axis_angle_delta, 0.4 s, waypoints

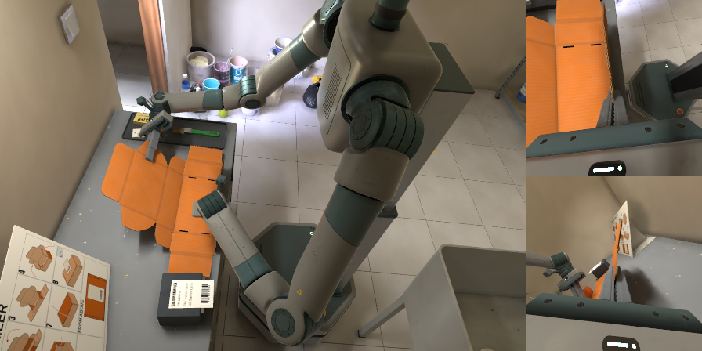R 633 -58 131, 1 100 -7, 69 -6 -73, 2. L 396 75 24, -1 -49 -87, -100 1 1, 2. Base. Camera 363 722 1012, -10 -64 -76, -99 1 12

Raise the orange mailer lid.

right position: -5.0 -0.5 0.2; rotation: 0.34 -0.93 0.11 11.4; gripper: 0.0
left position: 0.5 -0.4 -1.0; rotation: 0.97 -0.19 0.16 3.4; gripper: 0.0
base: 0.0 0.0 0.0
